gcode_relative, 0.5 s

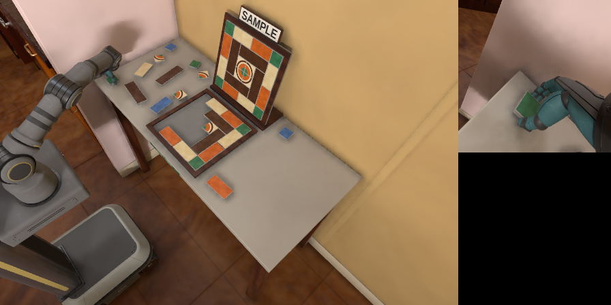R 532 349 14, 0 0 -100, 7 100 0, 45, tips 13 10 105, 17 67 105, 3 68 105. Base. Camera 225 -781 960, 38 41 -83, 74 -67 1

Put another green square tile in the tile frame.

G91 G1 X-0.3 Y-2.3 Z15.1 A0.0 B0.0 C0.0 S28.2
M100 (thumb) 0.8 5.3 -0.2
M100 (index) 0.1 -5.8 -0.5
M100 (middle) 0.6 -5.1 -0.7
